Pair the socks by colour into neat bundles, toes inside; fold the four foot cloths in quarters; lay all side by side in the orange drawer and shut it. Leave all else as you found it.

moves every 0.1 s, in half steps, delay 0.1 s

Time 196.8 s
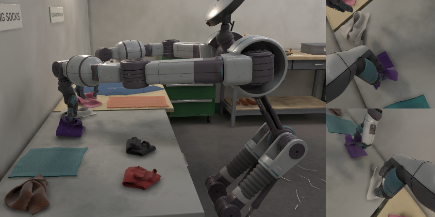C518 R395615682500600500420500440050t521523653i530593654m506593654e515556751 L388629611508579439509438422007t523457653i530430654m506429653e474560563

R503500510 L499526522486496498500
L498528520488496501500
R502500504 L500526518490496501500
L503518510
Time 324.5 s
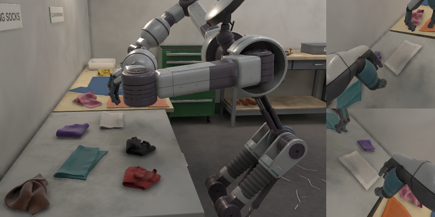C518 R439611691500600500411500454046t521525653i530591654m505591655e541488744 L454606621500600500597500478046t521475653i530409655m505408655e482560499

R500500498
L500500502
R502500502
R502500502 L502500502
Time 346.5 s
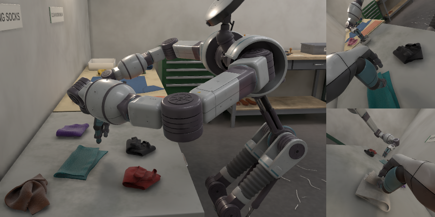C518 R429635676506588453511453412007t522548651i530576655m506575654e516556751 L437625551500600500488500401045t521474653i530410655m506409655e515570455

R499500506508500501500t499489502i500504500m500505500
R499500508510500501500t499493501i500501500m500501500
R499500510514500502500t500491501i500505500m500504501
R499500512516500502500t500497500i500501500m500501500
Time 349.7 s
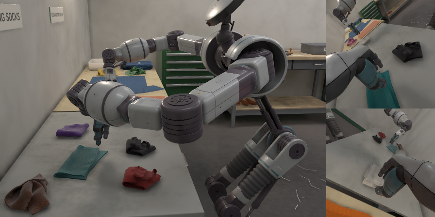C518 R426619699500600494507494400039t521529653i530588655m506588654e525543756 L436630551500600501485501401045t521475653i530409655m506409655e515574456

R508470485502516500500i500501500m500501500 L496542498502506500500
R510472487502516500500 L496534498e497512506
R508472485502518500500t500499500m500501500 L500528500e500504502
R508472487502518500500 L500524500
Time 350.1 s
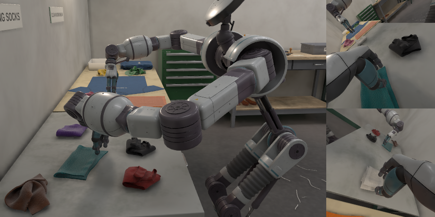C518 R428613696500600496494496400040t521528653i530589655m506589655e530542758 L436639550501600503481503402046t521475653i530409655m505408655e514577457

R508472487502518500500t500498500i500501500m500501500 L500520500
R508472485500518498500 L500516498
R508472485500516498500i500501500m500501500 L500510500t500497500i500504500m500504500
R508472487502516500500 L502506504i500503500m500502500
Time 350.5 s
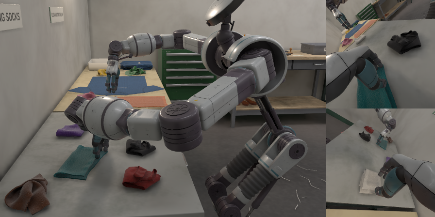C518 R430607693500600497481497402043t521526653i530590655m506590655e535542760 L435642550500600503481503402046t521475653i530409655m505408655e514579458

R508472487502516500500t501499500i500501500m500501500 L501506506502500498500t501488499i500509499m500504499
R506472487502518500500 L501506506t502478496i500514497m501507498
R506474487502518498500t500499500i500501500m500501500 L501506506t503475494i500515496m501508498
R506474485502516498500t500499500 L503506508t502481495i500512497m500509498
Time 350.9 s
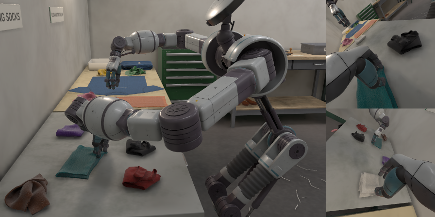C518 R431601690500600499468499405045t521526653i530591655m506591655e538541762 L436642551501600503481503402022t522460651i530421653m506415653e514579458

R505478489502512500500 L503502506502500500500t501489497i500508498m500507499
L502500504t500494499m500506500
R502498498500502500500 L502500504t500494499i499506499m500505500
L499500506t500493498i499508498
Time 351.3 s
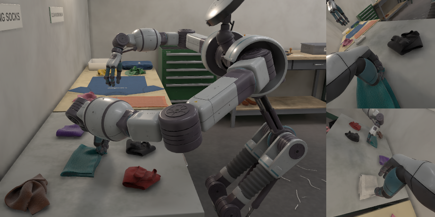C518 R432597688500600500461500408046t521525653i530591655m506591655e540541762 L436643552501600504481504402003t523448648i530427652m506424652e514580458

L499502506t500492498i500509498m500504500
L500502504502500500500t501491497i500510497m500504499
L502500502t501490497i500511497m500504499
L502500502t501489496m500504499
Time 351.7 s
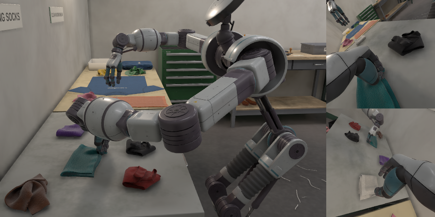C518 R432597688500600500461500408046t521525653i530591655m506591655e540541762 L436643553501600505481505402000t523448649i530428653m506427652e514580458

L500502504i500511496
L500502504t501488496i500512496m500504499
Lt501487496m500504499
hold
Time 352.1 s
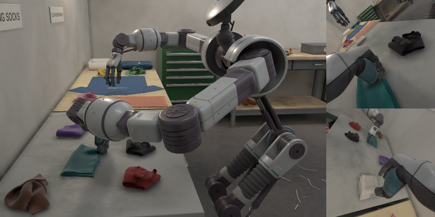C518 R432597688500600500461500408046t521525653i530591655m506591655e540541762 L436643554501600505481505402000t524449650i530429653m506429652e514580459

Lt500486495i499513496m500504499
L500502502m500505499
L500502502500500498500i499514495
Lt501485494
Lt501484494i500514495m501505498
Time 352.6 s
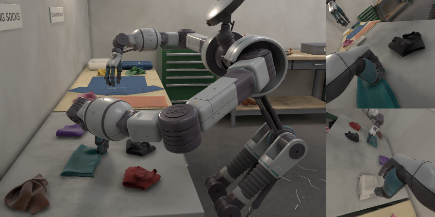C518 R432597688500600500461500408046t521525653i530591655m506591655e540541762 L436643554501600505481505402000t523449651i530429654m505431653e514580459

hold
hold
Li499515494
Lm500505498
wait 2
L500488496498500502500
L499474494496500502500
L497464494496500502500e495474495
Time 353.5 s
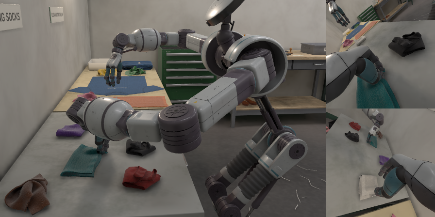C518 R432597688500600500461500408046t521525653i530591655m506591655e540541762 L436641554501600504481504402000t524449651i530429654m506432653e514579458

L499462494496500500500t501483494e495472495
L499458494496500500500
L497458494496500500500
L497458494i499516494m501505498
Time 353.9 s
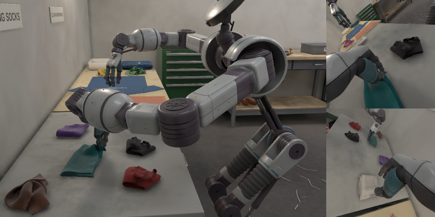C518 R432597688500600500461500408046t521525653i530591655m506591655e540541762 L436632552500600501481501402000t524448651i530429654m506432652e513574458

L497456494
L495452495500494500500t501483493
L495448495498488500500m500505498e505470489
L495446493498482500500e510466485
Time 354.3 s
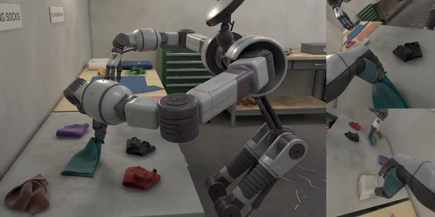C518 R432597688500600500461500408046t521525653i530591655m506591655e540541762 L435622551500600500484500401000t523449651i529429654m506432653e513569456

L495442493500476500500e514470482
L493442495502472500500e516474482
L493442495500468500500e519470480
L493438495500464502500t501482493e519466480
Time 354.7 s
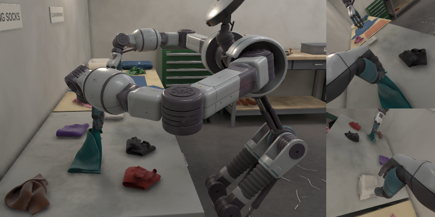C518 R432597688500600500461500408046t521525653i530591655m506591655e540541762 L434610550500600500503500400000t523449651i529429654m506433653e516562453

L495440495500464500500e521470480
L495442495500464500500i500517494e518466482
L494444497500464502500
L498450498500466500500
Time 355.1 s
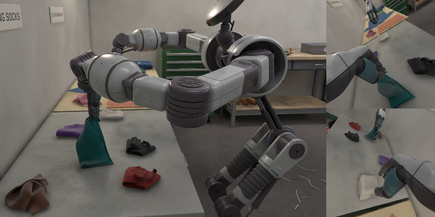C518 R432597688500600500461500408046t521525653i530591655m506591655e540541762 L432597549500600500530500405000t523449651i530430655m506433653e520555449

L498450498502468500500m500505498
L500454500500470500500
L500456500500472502500t502481492
L500456500500472502500i499517493e509468495
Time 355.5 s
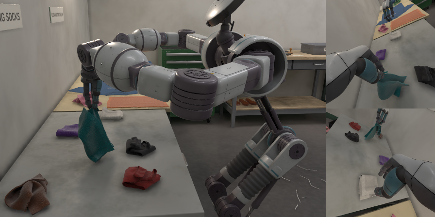C518 R432597688500600500461500408046t521525653i530591655m506591655e540541762 L432587549500600500552500414000t521448651i530430655m506437651e522550447

L500458500500472500500e506468497
L500458502500474500500t503483493e504468498
L500462502500472500500e502474500
L500460502500472502500
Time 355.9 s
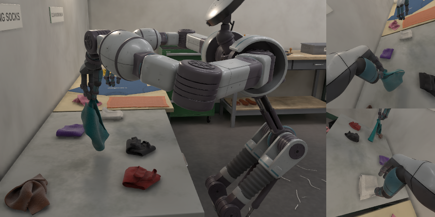C518 R432597688500600500461500408046t521525653i530591655m506591655e540541762 L432578549500600500568500427000t520447651i529430655m506437651e523543446

L502462502500472500500
L500462502500472500500
L502464504498472500500
L502464504498472500500
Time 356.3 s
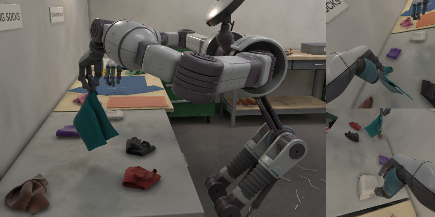C518 R432597688500600500461500408046t521525653i530591655m506591655e540541762 L432570549500600501582500443000t520446651i529430655m506437651e523538447

L502464504500472502500
L502468504500474502500e495470509
L502468504500474500500e493468511
L501468506500472500500e490470513
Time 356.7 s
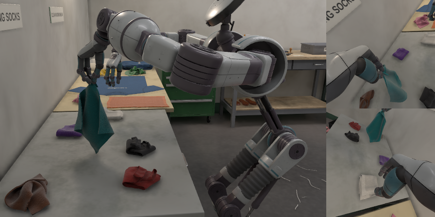C518 R432597688500600500461500408046t521525653i530591655m506591655e540541762 L432563550500600500592500461000t520446651i529430655m506437651e522532449

L501470506498472500500
L503476506498472500500
L503474506500474500500
L503484504500484500500
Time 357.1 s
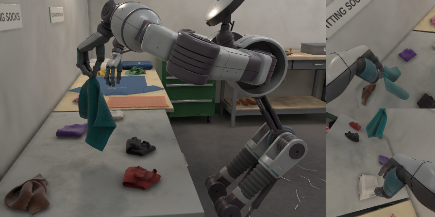C518 R432597688500600500461500408046t521525653i530591655m506591655e540541762 L433556552500600500598500481000t520446651i529430655m506437651e520527452

hold
L500502500
hold
hold
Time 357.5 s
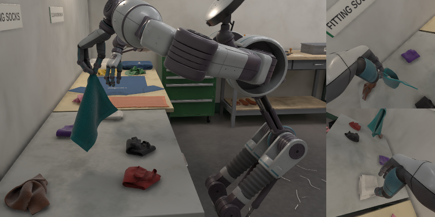C518 R432597688500600500461500408046t521525653i530591655m506591655e540541762 L433555552500600500599500486000t520446651i529430655m506437651e519526452

hold
hold
L502500500
hold
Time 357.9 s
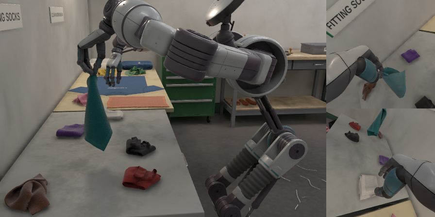C518 R432597688500600500461500408046t521525653i530591655m506591655e540541762 L433555552500600500599500486000t520446651i529430655m506437651e519526452

hold
hold
hold
hold
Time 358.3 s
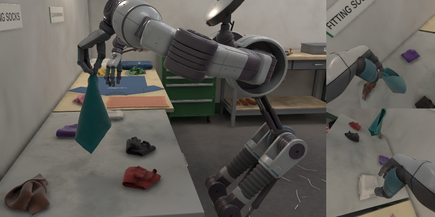C518 R432597688500600500461500408046t521525653i530591655m506591655e540541762 L433555552500600500599500486000t520446651i529430655m506437651e519526452

hold
hold
hold
hold
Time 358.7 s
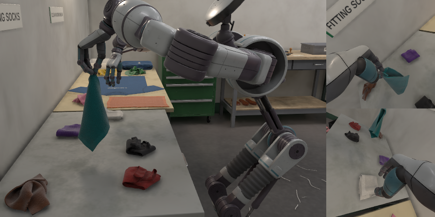C518 R432597688500600500461500408046t521525653i530591655m506591655e540541762 L433555552500600500599500486000t520446651i529430655m506437651e519526452

hold
hold
R500500502
R500500502500502500500
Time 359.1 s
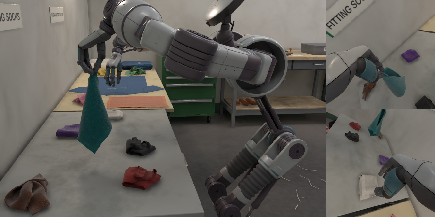C518 R432597688500600500461500408046t521525653i530591655m506591655e540541762 L433555552500600500599500486000t520446651i529430655m506437651e519526452

R500500504500504500500
R501500506500504500500
R503500506500504498500
R503502508500506498500
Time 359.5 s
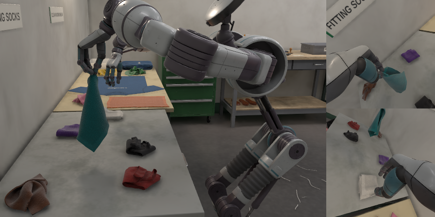C518 R432597689500600500459500409046t521525653i530591655m506591655e541542762 L433555552500600500599500486000t520446651i529430655m506437651e519526452

R501502508500508500500
R503502510500508500500
R505500513500510498500e512496501
R505502513500510498500e512496503
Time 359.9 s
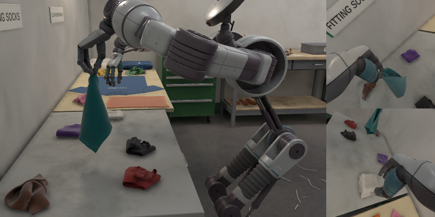C518 R433598691501600500454501411046t521525653i530591655m506591655e543542763 L433555552500600500599500486000t520446651i529430655m506437651e519526452

R503502512500512498500e514500504
R505504513500512498500e514502504
R505502513498514498500e519506506
R505504513498514498500e516506504
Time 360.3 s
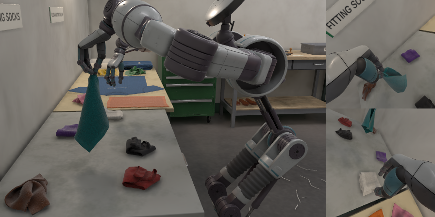C518 R434598694503600500446502416046t521525653i530591655m506591655e546542764 L433555552500600500599500486000t520446651i529430655m506437651e519526452

R504506515498514498500e518506504
R504506515498516500500e522508505
R505506513498516498500
R505506511498516498500
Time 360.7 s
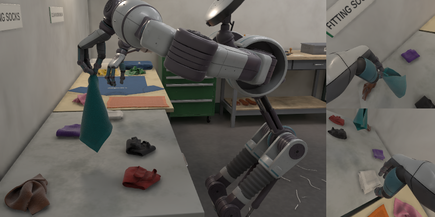C518 R435600697504600498436501423046t521525653i530591655m506591655e550544765 L433555552500600500599500486000t520446651i529430655m506437651e519526452

R505508511496518498500
R505510509496518498500
R505510507494518497500
R503510504494518499500
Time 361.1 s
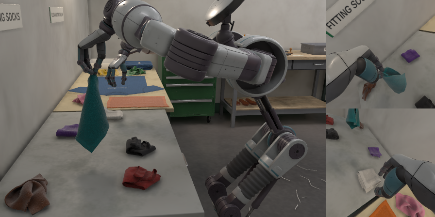C518 R436601699506600494427500432046t521525653i530591655m506591655e554547766 L433555552500600500599500486000t520446651i529430655m506437651e519526452

R502512502494518499500
R502512500492518499500
R500512496492518499500
R501514494490518499500e512518501
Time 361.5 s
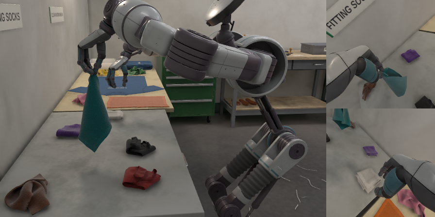C518 R436604699506599488418498443046t521525653i530591655m506591655e557551767 L433555552500600500599500486000t520446651i529430655m506437651e519526452

R499512490490516497500
R498512486490516499500
R496510481490516499500
R496514479488516499500 L500500500
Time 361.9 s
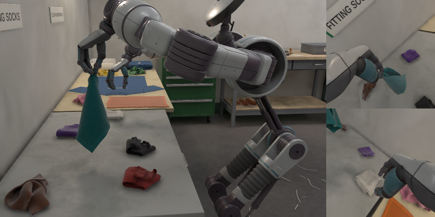C518 R436606696505598480412495453046t521525653i530591655m506591655e559553767 L433555552500600500599500486000t520446651i529430655m506437651e519527452

R495512475486516498500
R493510471486514498500e501580494 Le500498500
R492508467488514499500e501592494
R488510450484516498500e491598491
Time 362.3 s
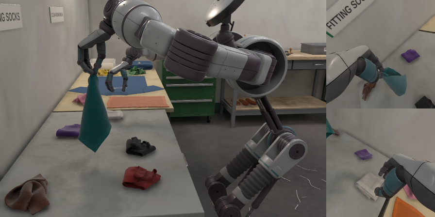C518 R435608693504596473407493463046t521525653i530591655m506591655e560555768 L433555552500600500599500486000t520446651i529430655m506437651e519526452

R485516428478518497500e478604485
R479516407474518497500
R475514392472518497500
R474510380470518496500e454588478
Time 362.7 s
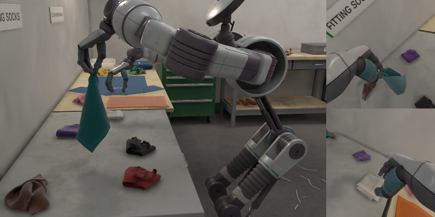C518 R435609689503594466405492470046t521525653i530591655m506591655e560564767 L433555552500600500599500486000t520446651i529430655m506437651e519526452

R475506376470516496500e450576478
R478502379470516496500e450564478
R484500385472514495500e454550480
R489498404476510495500e462532483
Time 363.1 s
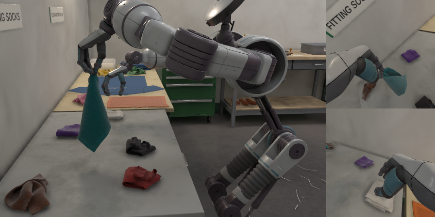C518 R431610671502588452402491480046t521525653i530591655m506591655e551576763 L433555552500600500599500486000t520446651i529430655m506437651e519526452

R495496429482506498500e473518489
R497496441484506498500e475514489
R499494439484504496500e473514489
R500492437484504496500e473510489
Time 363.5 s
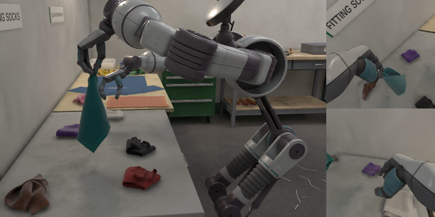C518 R430609654501580440401492486046t521525653i530591655m506591655e545580760 L433555552500600500599500486000t520446651i529430655m506437651e519526452

R499492439486504496500e471512486
R501490440486502496500e471510486
R503490442488500497500e471506488
R505488444488500497500e471502488
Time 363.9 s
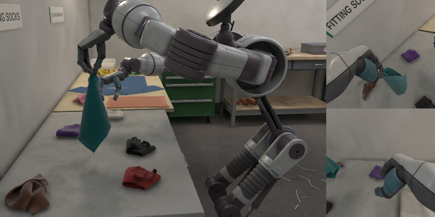C518 R430607640503574432401494489046t521525653i530591655m506591655e539582757 L433555552500600500599500486000t520446651i529430655m506437651e519526452

R505488444488502497500e471502488
R505486446488502497500e473502489
R506488450490500497500e475502489
R508488453490498497500e475500489
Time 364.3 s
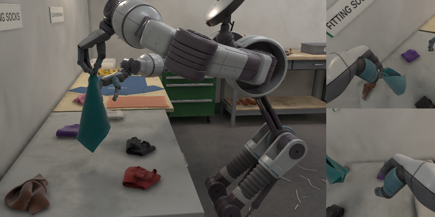C518 R431604628504568427401496490046t521525653i530591655m506591655e533583755 L433555552500600500599500486000t520446651i529430655m506437651e519526452

R508490455492498497500e475498489
R509490459492500497500e477496489
R509488463492500497500e479498489
R508490465494500497500e479496491
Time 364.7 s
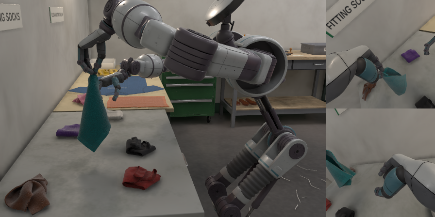C518 R433602618506563423401497489046t521525653i530591655m506591655e528582753 L433555552500600500599500486000t520446651i529430655m506437651e519526452

R508490467494498497500e481494492
R508492471494498497500e483496492
R507494475e485494494
R507494479496500498500e487496494
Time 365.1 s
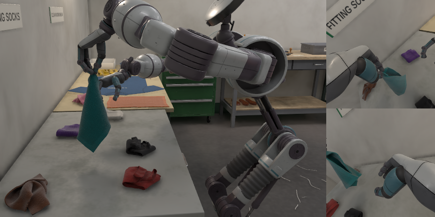C518 R435600611509560420401499488046t521525653i530591655m506591655e524581751 L433555552500600500599500486000t520446651i529430655m506437651e519526452

R504492480e489496495
R506496483496498500500e491498495
R504494486e493500495
R503498490498500498500e494498497
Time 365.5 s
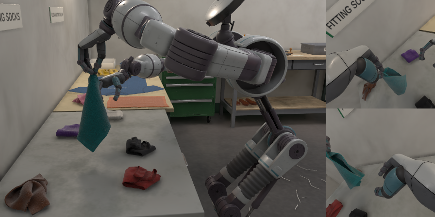C518 R436598607510558419401499488046t521525653i530591655m506591655e521581750 L433555552500600500599500486000t520446651i529430655m506437651e519526452

R503498494
R502500496
hold
hold
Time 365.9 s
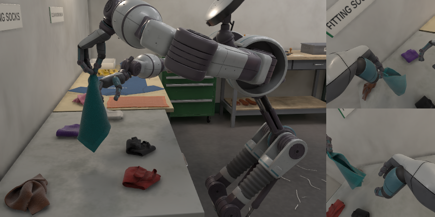C518 R437598606510557419401500488046t521525653i530591655m506591655e521580749 L433555552500600500599500486000t520446651i529430655m506437651e519526452

hold
hold
R483500490497488496500
R468500480491478493500t500501500i500499500m500499500
R461500475489476491500
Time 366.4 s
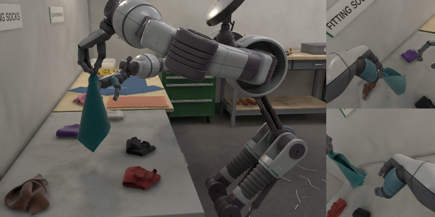C518 R434598604518555418402502480046t521525653i530591655m506591655e517581747 L434555552500600500599500486000t520446651i529430655m506437651e519526452

R463502473491476489500t500501500
R469500472491474489500
R473500471491474491500i500499500
R478500469491476489500
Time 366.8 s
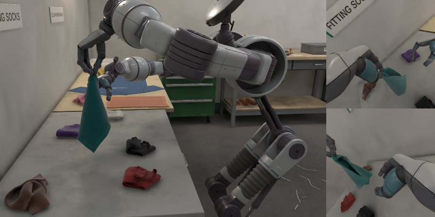C518 R428598598538547420408508461044t521526653i530590655m506590655e507588737 L433555552500600500599500486000t520446651i529430655m506437651e519526452

R480500467492476487500t500501500m500499500e454528446
R482502464492472487500
R483500460492470485500i500499500m500499500
R485500456494470483500t500502500i500498500m500499500
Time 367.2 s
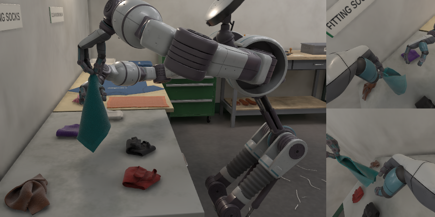C518 R425597591558537427419514443042t522526653i530589655m506589655e496595723 L433555552500600500599500486000t520446651i529430655m506437651e519526452

R487500454496470483500t500505499i500496499m500498499
R493500455496474485500t499500500i500499500m500499500
R495500457497480490500t500499500i500501500
R498500464499488494500t500498501
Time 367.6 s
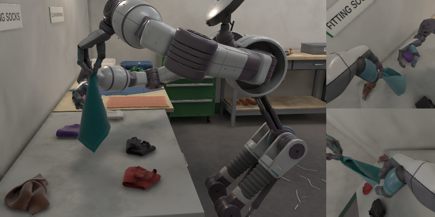C518 R423597582574528439434520428039t521528653i530587654m506588654e486598707 L433555552500600500599500486000t520446651i529430655m506437651e519526452

R504500470500494498500e483496474
R509504475e491498489
R511504477500500500500e497502494
R517508478
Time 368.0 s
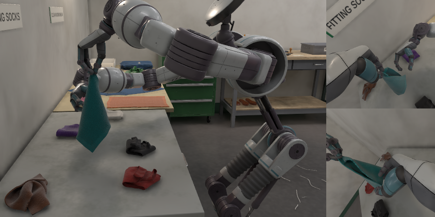C518 R425598576577527442436521426041t521527654i530588655m506588655e484598703 L433555552500600500599500486000t520446651i529430655m506437651e519526452

R521506480
R526510483
R530510485
R534512488
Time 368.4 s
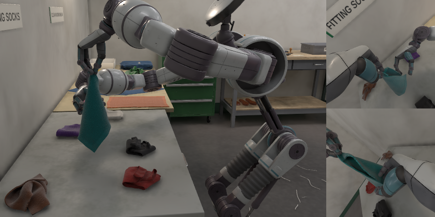C518 R430599572577527442436521426041t521527654i530588655m506588655e485600704 L433555552500600500599500486000t520446651i529430655m506437651e519526452

R533512492
R521506494
R506502499
hold
